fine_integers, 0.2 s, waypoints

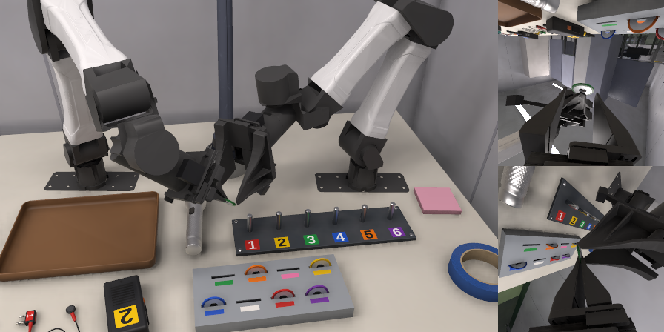R 297 7 150, -14 76 -63, -71 37 60, 2. L 279 19 143, 84 -53 -11, 54 84 9, 51. Camera 878 66 627, -81 -2 -58, -2 100 -1
29660,706,14989,-11131,24209,12262,244,27898,1930,14312,5468,16078,-3547,5054

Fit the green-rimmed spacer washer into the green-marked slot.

29649,656,14927,-11224,24177,12206,0,26482,2674,15022,5501,16187,-3509,5054
